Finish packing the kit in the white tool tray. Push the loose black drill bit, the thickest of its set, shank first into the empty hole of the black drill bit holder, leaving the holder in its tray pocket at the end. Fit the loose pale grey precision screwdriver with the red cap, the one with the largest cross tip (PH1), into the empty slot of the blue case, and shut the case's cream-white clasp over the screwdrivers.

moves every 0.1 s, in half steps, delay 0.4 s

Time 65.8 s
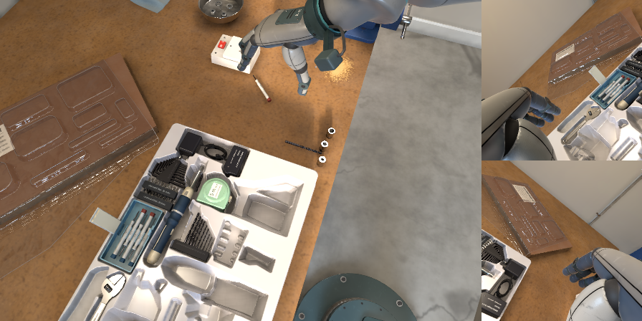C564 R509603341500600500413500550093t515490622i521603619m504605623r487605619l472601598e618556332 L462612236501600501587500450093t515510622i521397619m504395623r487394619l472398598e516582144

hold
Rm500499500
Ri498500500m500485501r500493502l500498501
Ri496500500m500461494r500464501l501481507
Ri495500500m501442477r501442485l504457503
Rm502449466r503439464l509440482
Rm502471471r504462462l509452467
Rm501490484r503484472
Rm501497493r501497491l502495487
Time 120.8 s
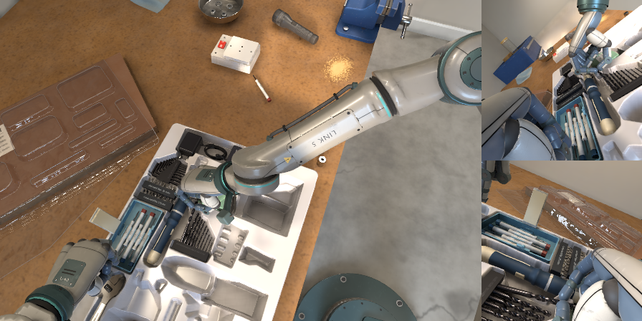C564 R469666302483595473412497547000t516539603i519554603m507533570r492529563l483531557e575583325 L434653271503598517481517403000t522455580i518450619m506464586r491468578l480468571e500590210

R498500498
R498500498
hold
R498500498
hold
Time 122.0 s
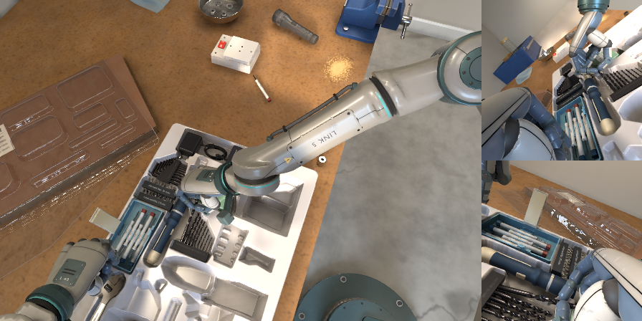C564 R469666301483595473412497547000t516540603i519554603m507533570r492529563l482531557e574583325 L434653272503598517481517403000t522455580i518450619m506464586r491468578l480468571e500590210

R498500498
hold
hold
hold
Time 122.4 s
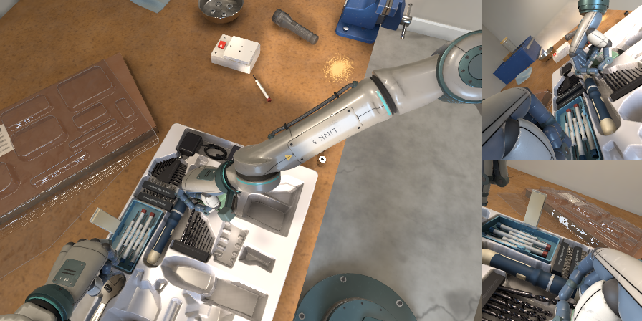C564 R469667301481593469412498547000t516540603i519554603m507533570r492529563l483531557e575584326 L434653272504598517481517403000t522455580i518450619m506464586r491468578l480468571e500590210

R498502500t503508495
R500502502
hold
hold
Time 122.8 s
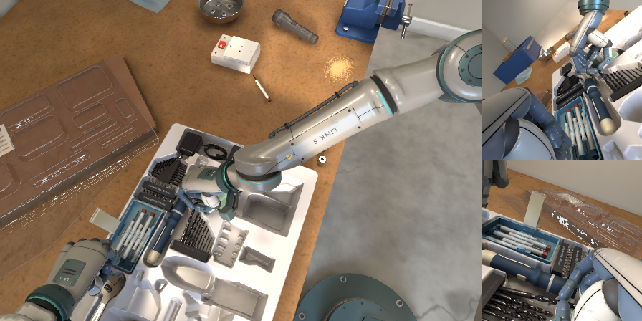C564 R469667301481593469412498547000t516540603i519554603m507533570r492529563l483531557e576584326 L434653272503598517481517403000t522455580i518450619m506464586r491468578l480468571e500590210

hold
R500500502498500500500
R500500502496500501500
R500500502496500501500
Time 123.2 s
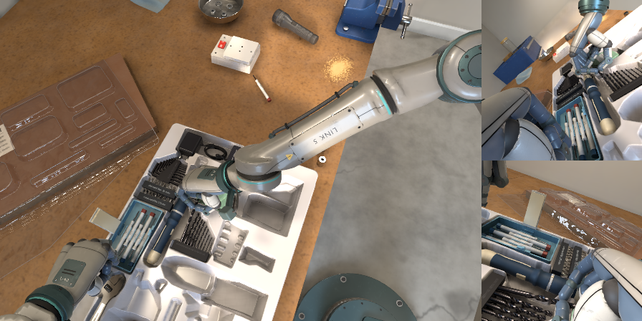C564 R469667301481593469412498547000t517539603i520554603m507533570r492529563l483531557e576585327 L434653271503598517481517403000t522455580i518450619m506464586r491468578l480468571e500590210

R500500502494500501500
R500502502496500501500
hold
hold
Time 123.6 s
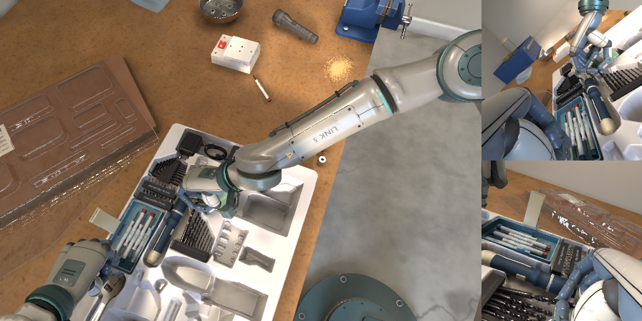C564 R469667301481592467412498547000t517539603i520554603m507533570r492529563l482531557e576585327 L434653271503598517481517403000t522455580i518450619m506464586r491468578l480468571e500590210

R500500500
hold
R498502498
hold
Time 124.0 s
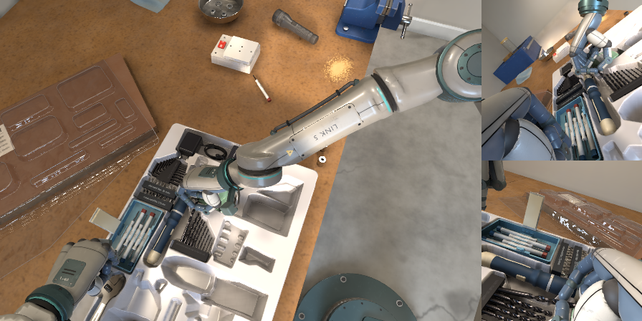C564 R469667301480592465412498547000t517539603i520554603m507533570r492529563l483531557e577586328 L434653272503598517481517403000t522455580i518450619m506464586r491468578l480468571e500590210

hold
hold
hold
R500502500
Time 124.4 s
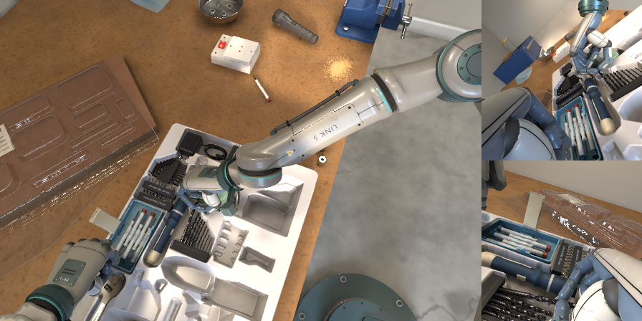C564 R469667301480592465412498547000t517539603i520554603m507533570r492529563l483531557e577586328 L434653272503598517481517403000t522455580i518450619m506464586r491468578l480468571e500590210

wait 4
Rt501504498i501497498
Rt499500500i499500500r500500499
Rt500497501i500502500r500500501
Rt500495500i499504501r499500500
Rt500494500i499508501m500500503r500500503l500500502
Rt500493501m500501510r500501507l500499506
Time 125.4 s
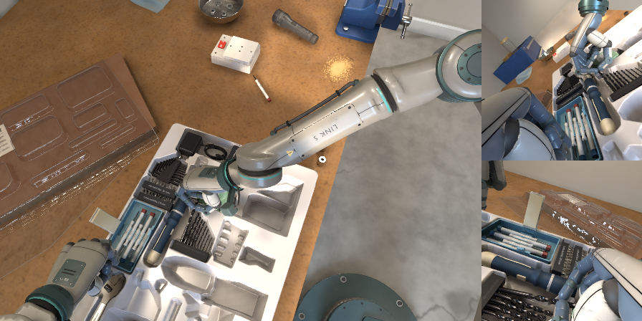C564 R469667301480592465412499547000t517540603i520554603m507533570r492529563l483531557e577586328 L434653271503598517481517403000t522455580i518450619m506464586r491468578l480468571e500590210

Rt500493502m500501507r500501506l500500506
Rt500493502m500503511l500501509
Rr499502507
Rt500500501i500499500m499502508r499502507l500502507
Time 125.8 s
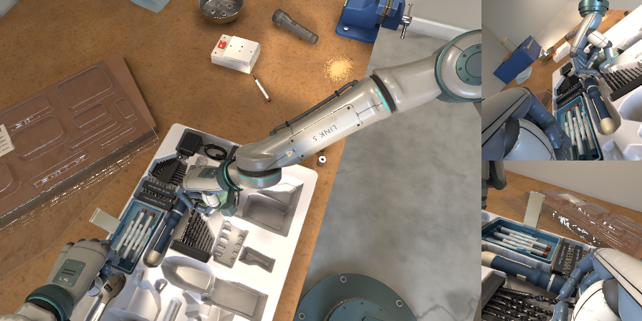C564 R469667301480592465412499547000t518536602i519559604m507533571r492529566l482531558e576586328 L433653271504598517481517403000t522455580i518450619m506464586r491468578l480468571e500590210

Rt500505499i501495498m500500502r499501503l501501503
Rt500510497i501491496m500499496r500499496l501500498
Rt500511496i502490495m500498496r500499496l502499496
Rt499498502i499504502m500501503r500500502l500501502
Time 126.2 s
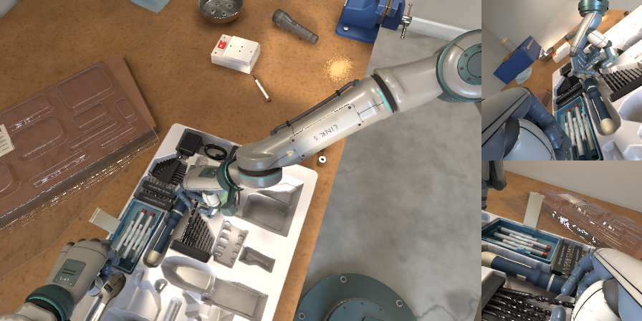C564 R469667301480592465412499547003t518531603i518562604m507535584r492530574l482531567e576586328 L434653271503598517481517403000t522455580i518450619m506464586r491468578l480468571e500590210

Rt499495502i499508503m500501503r500501503l500500504
Rt499494503i498508504m500501503r500501503
Ri499503501m500501502l500501502
Rt499496502
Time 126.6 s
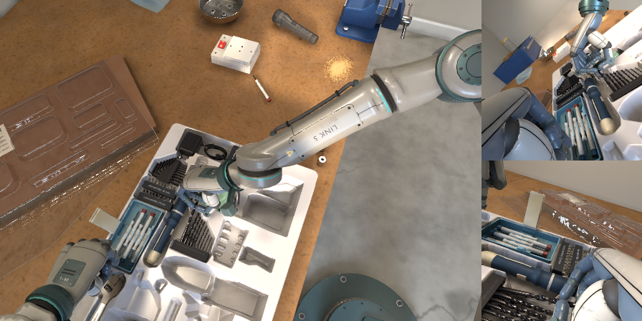C564 R469667301480592465412499547000t518539601i520555601m507534582r492530574l483531566e576586328 L434653271504598517481517403000t522455580i518450619m506464586r491468578l480468571e500590210

hold
R500502500t499496501
R502488502504500503500t499497502
R503468505510500504500
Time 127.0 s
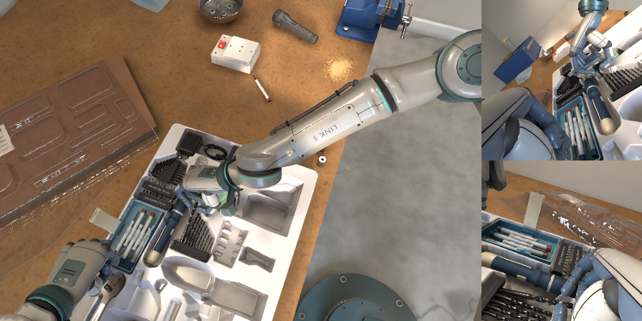C564 R469667301480592465412499547000t518535603i518562604m507536586r492532578l482532570e576586328 L434653271504598517481517403000t522455580i518450619m506464586r491468578l480468571e500590210

R507462509521500507500t500500501
R510472514535498512500t500502499e511472498
R513482518541498512500
R513486520540498514500
R511488520542498515500
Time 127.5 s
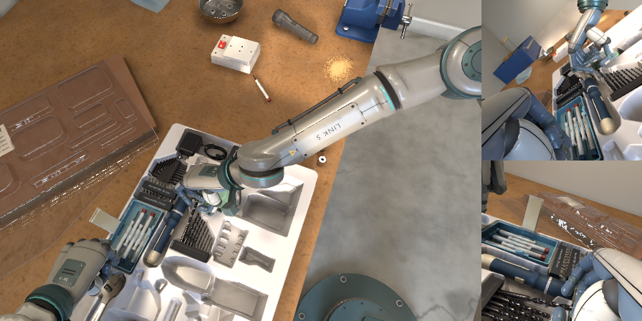C564 R469664302479592468412496547003t517532605i518562604m507536587r492532578l482532570e577583328 L433653272504598517481517403000t522455580i518450619m506464586r491468578l480468571e500590210

R511488518542498515500
R510490512531498511500
R503496505514500504500
R500500502
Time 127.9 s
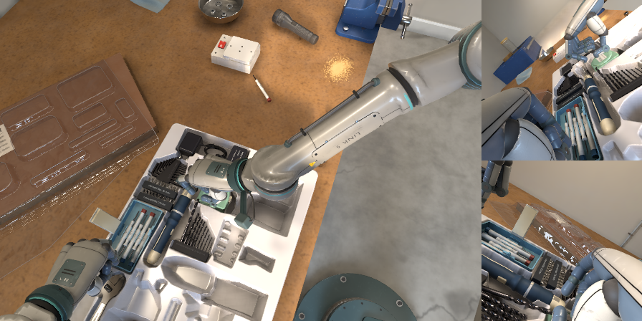C564 R472659307470595494413475541001t517533604i518562604m507536587r492532578l482532570e580578327 L434653272504598517481517403000t522455580i518450619m506464586r491468578l480468571e500590210

hold
hold
Rt506502501i500503501m499501501
Rt524513502i498519509m498510516r499501507l500501502
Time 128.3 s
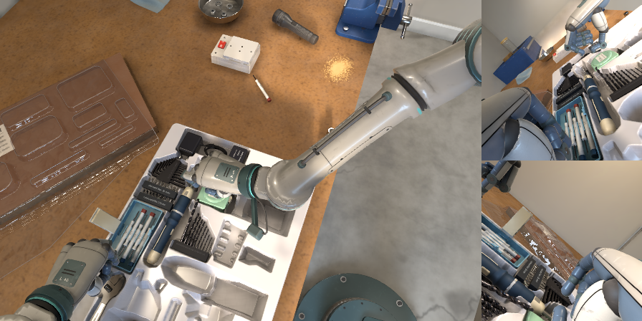C564 R474657310462591514415459533001t517533604i518562604m507536587r492532578l482532570e579575326 L434653271504598517481517403000t522455580i518450619m506464586r491468578l480468571e500590210

Rt541529496i500548507m496552536r495527533l496510518
Rt541544484i505567490m499590523r492574537l486540532
Rt523551472i506550485m501596496r492600509l483571519
Rt499545471i507527485m499560481r495581484l484571496
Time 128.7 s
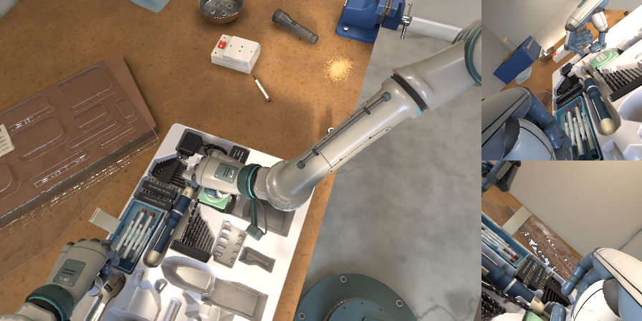C564 R473657310462591515415459533001t521534605i518564605m506537588r492532578l482532570e579575326 L434653271504598517481517403000t522455580i518450619m506464586r491468578l480468571e500590210

Rt490527482i505509492m500519488r500533485l489541487
Rt493509494i501501499m499504496r501507494
Rt496493505i494478517m499482512r501492506l499503498
Rt492478512i491446526m499437516r502457517l500488508
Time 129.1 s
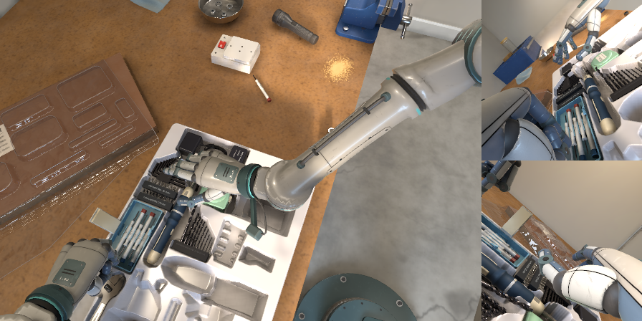C564 R473657310462591515415459533033t569584587i523631601m505632613r483616613l468586602e579575326 L434653272504598517481517403000t522455580i518450619m506464586r491468578l480468571e500590210

Rt481464511i493429520m501408494r505416502l509447511
Rt470456500i498437505m502422473r507411473l515427492
Rt473464494m504457467r506442461l515438474
Rt482479494m502485481l513470472
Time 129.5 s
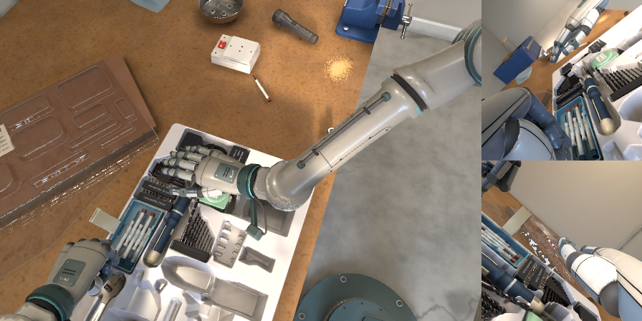C564 R473657310462591515415459533015t557597579i522624608m504631613r483629605l462612589e579575326 L434653272504598517481517403000t522455580i518450619m506464586r491468578l480468571e500590210

Rt492491496m500495492l507493488
Rt497498498m500498496r501499496l503498494
R499508496t498498499i500498500l501499497
R500518490l501499498
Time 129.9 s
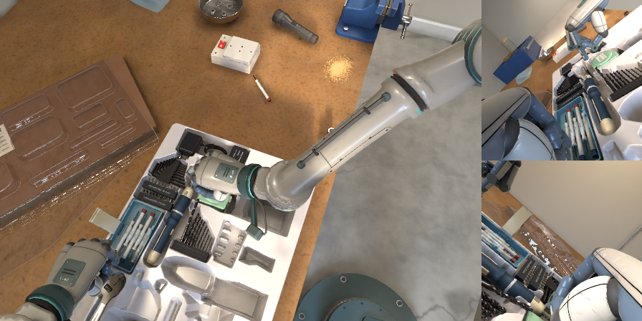C564 R473657310462591515415459533000t527550583i517553620m506540593r490534585l477536581e579575326 L434653272504598517481517403000t522455580i518450619m506464586r491468578l480468571e500590210

R500522488i500499500l500500498
R498520488
R499512492l500500499
hold
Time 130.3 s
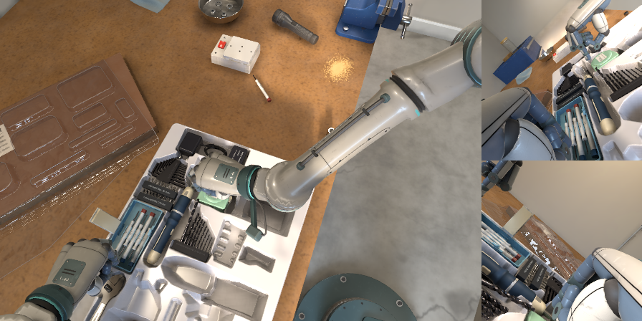C564 R473658309462591515415459533000t522546580i518550619m506537588r492532578l480532572e579575325 L434653272503598517481517403000t522455580i518450619m506464586r491468578l480468571e500590210

hold
hold
R496502497
R492502497
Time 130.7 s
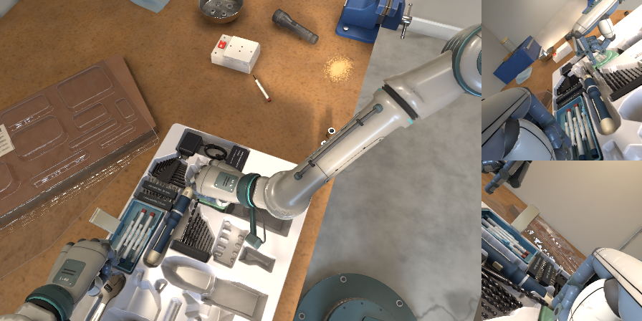C564 R473661307462591515415459533000t521545580i518550619m506537588r492532578l480532571e577577324 L433653271504598517481517403000t522455580i518450619m506464586r491468578l480468571e500590210

R492502497
R496502499
R500504500
hold
hold
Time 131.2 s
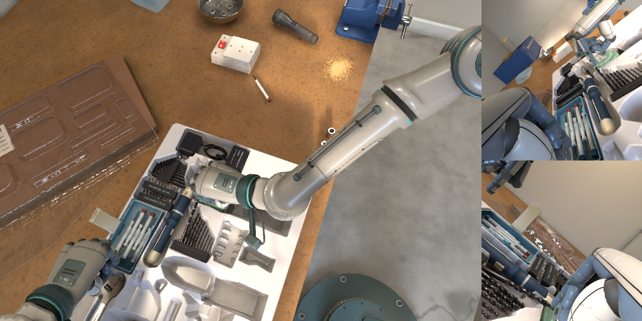C564 R472662307462591514415460533000t521545580i518550619m506537588r492532578l480532571e576578324 L434653272503598517481517403000t522455580i518450619m506464586r491468578l480468571e500590210

hold
R500504500
hold
R500504500
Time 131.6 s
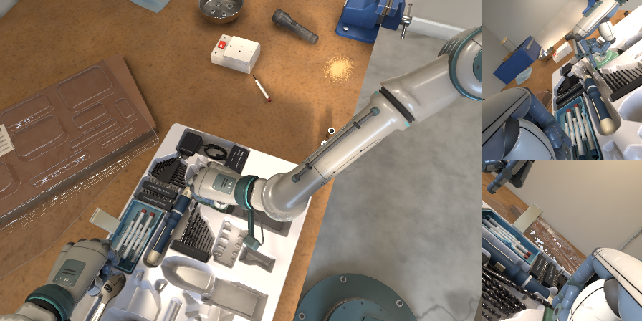C564 R472662307462591514415459533000t521545580i518550619m506537588r492532578l480532571e576578324 L434653272503598517481517403000t522455580i518450619m506464586r491468578l480468571e500590210

hold
hold
R498504500
R498504498
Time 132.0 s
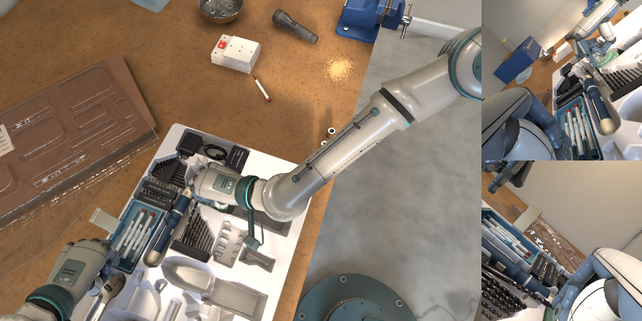C564 R472662307462591515415459533000t521545580i518550619m506537588r492532578l480532571e576578324 L434653271503598517481517403000t522455580i518450619m506464586r491468578l480468571e500590210

R499504496
R499504496i500499500
hold
Ri500498499
hold
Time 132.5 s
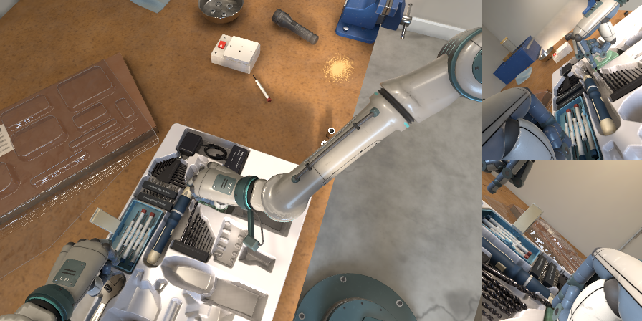C564 R472662307462591515415459533000t521545580i518550619m506537588r492532578l480532571e575578324 L434653271503598517481517403000t522455580i518450619m506464586r491468578l480468571e500590210

hold
Ri500498499
Ri500497499 L509504495506498499500
R498504498 L528512486517494497500
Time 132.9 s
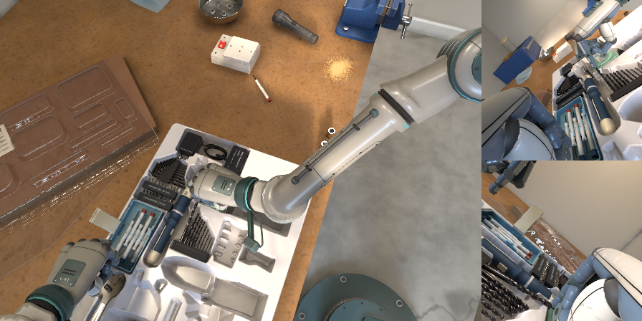C564 R472662306462591515415459533000t521545580i518550619m506537588r492532578l480532571e575578323 L434653271503598517481517403000t522455580i518450619m506464586r491468578l480468571e500590210

R499502496 L542516478525492496500
R501498496 L548518475529492496500
R500498502i501497499 L548524477527492494500
R502498511 L537534486521494495500
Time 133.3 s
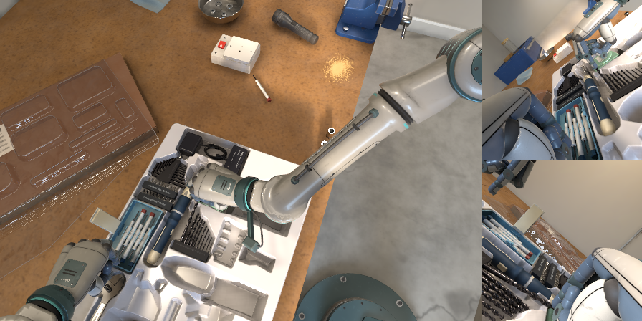C564 R472663306462591514415459533000t521545580i518549619m506537588r492532578l480532571e575578323 L434654271504598519481519404000t522455580i518450619m506464586r491468578l480468571e500588209

R504502513 L519540493512496498500
R504506511i500501500 L510542500
R501508506e503510509 L504534501
R500506502i499503501 L502526502i500501500
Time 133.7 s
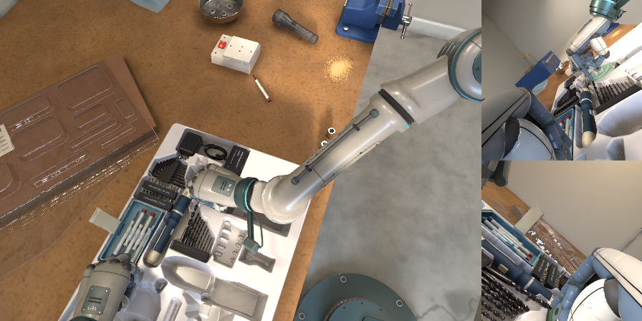C564 R472662306462591514415459533000t521545580i518547618m506537588r492532578l480532571e575578323 L445658267505592538488539409000t522455580i518450619m506464586r491468578l480468571e500579195

R498506500i499501500 L502530500
L500532502
Ri500499500 Li500501500
hold
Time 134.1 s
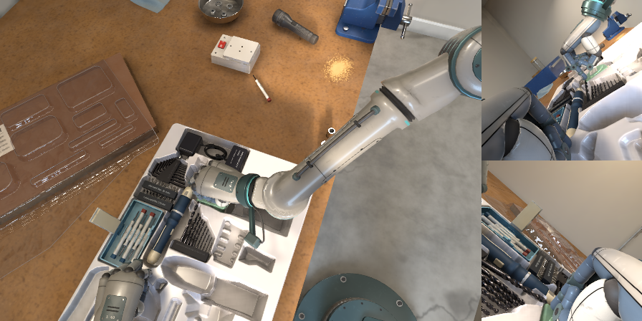C564 R473663308462591514415460533000t521545580i519547618m506537588r492532578l480532571e576579325 L448664267504590544490544411000t522455580i518450619m506464586r491468578l480468571e499582192

hold
Ri500501500
Ri500502501
R491506503
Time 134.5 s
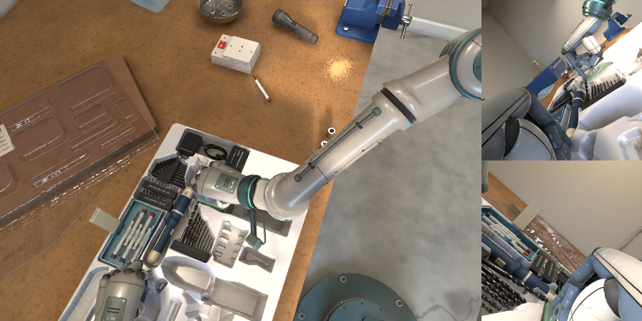C564 R473663308462591515415459533000t521545580i518548618m506537588r492532578l480532571e576580325 L448664267504589545490545411000t522455580i518450619m506464586r491468578l480468571e499583192

R489508504
hold
hold
hold
